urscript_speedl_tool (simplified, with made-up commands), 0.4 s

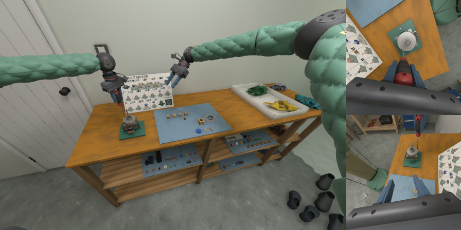R -15 299 671, -58 70 -42, -58 0 81, 50. L -328 364 600, 0 100 0, -45 0 -89, 33. Camera 1460, 0 63 78, 100 0 0

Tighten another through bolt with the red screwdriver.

right: speedl(in_tool([0.000, 0.000, 0.000, 0.00, 0.00, 0.00]), a=5)
right: rq_move(138)
left: speedl(in_tool([0.003, 0.001, 0.000, 0.00, 0.00, 2.03]), a=5)
left: rq_move(212)
